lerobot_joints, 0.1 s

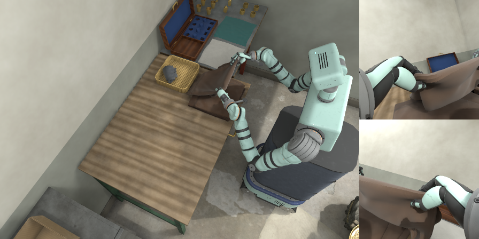R joints 21 16 17 115 78 -63 13, 556 -226 939, 49 64 -59, 77 0 64, 3, tips 13 27 105, 18 43 106, 3 42 106. L joints 32 13 -24 113 20 -44 57, 555 -19 942, 46 -70 -55, -77 0 -64, 2, tips 8 -26 104, 18 -40 105, 3 -41 107. Torso joints 191. Base. Camera 309 858 2148, 26 -43 -86, -89 -44 -5
{"right_j1.pos": 21.1, "right_j2.pos": 16.3, "right_j3.pos": 17.2, "right_j4.pos": 115.4, "right_j5.pos": 77.9, "right_j6.pos": -62.8, "right_j7.pos": 12.7, "right_grip.pos": 3, "right_thumb_x.pos": 13.0, "right_thumb_y.pos": 27.0, "right_thumb_z.pos": 105.3, "right_index_x.pos": 17.7, "right_index_y.pos": 42.9, "right_index_z.pos": 105.7, "right_middle_x.pos": 3.3, "right_middle_y.pos": 41.5, "right_middle_z.pos": 105.6, "left_j1.pos": 32.4, "left_j2.pos": 12.9, "left_j3.pos": -24.2, "left_j4.pos": 113.2, "left_j5.pos": 20.4, "left_j6.pos": -44.2, "left_j7.pos": 57.0, "left_grip.pos": 2, "left_thumb_x.pos": 8.5, "left_thumb_y.pos": -26.3, "left_thumb_z.pos": 104.5, "left_index_x.pos": 18.2, "left_index_y.pos": -40.3, "left_index_z.pos": 104.9, "left_middle_x.pos": 2.6, "left_middle_y.pos": -41.5, "left_middle_z.pos": 106.8, "t1.pos": 190.8, "forward.pos": 0.0, "left.pos": 0.0, "turn_left.pos": 0.0}

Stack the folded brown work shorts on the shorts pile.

{"right_j1.pos": 18.8, "right_j2.pos": 14.7, "right_j3.pos": 17.8, "right_j4.pos": 116.7, "right_j5.pos": 79.2, "right_j6.pos": -61.7, "right_j7.pos": 8.9, "right_grip.pos": 0, "right_thumb_x.pos": 17.5, "right_thumb_y.pos": 64.5, "right_thumb_z.pos": 86.3, "right_index_x.pos": 15.0, "right_index_y.pos": 20.3, "right_index_z.pos": 93.8, "right_middle_x.pos": 4.1, "right_middle_y.pos": 29.1, "right_middle_z.pos": 97.9, "left_j1.pos": 30.0, "left_j2.pos": 13.2, "left_j3.pos": -25.2, "left_j4.pos": 114.2, "left_j5.pos": 18.4, "left_j6.pos": -41.1, "left_j7.pos": 55.5, "left_grip.pos": 0, "left_thumb_x.pos": 17.0, "left_thumb_y.pos": -63.1, "left_thumb_z.pos": 86.4, "left_index_x.pos": 14.1, "left_index_y.pos": -18.0, "left_index_z.pos": 91.5, "left_middle_x.pos": 5.2, "left_middle_y.pos": -26.4, "left_middle_z.pos": 97.7, "t1.pos": 190.5, "forward.pos": 0.0, "left.pos": -0.3, "turn_left.pos": 0.0}
